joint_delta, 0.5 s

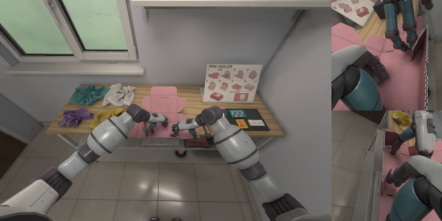R joints 24 29 -24 110 54 -80 -38, 527 -114 809, -3 -5 -100, 31 95 -6, 119, tips 21 -14 152, 29 126 155, 5 131 154. L joints 35 32 -41 103 48 -62 -16, 594 58 782, 0 0 -100, -56 83 0, 73, tips 21 -11 153, 30 -106 154, 6 -103 154. Torso joints 540. Base. Head 1 50. Camera 139 1 1514, 64 1 -76, 2 -100 0

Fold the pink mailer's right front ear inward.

R508513519508502497491500t500500500i501507498m500499500 L501497492486489496498482t500495500i500504501m500500501 T499 B500500500
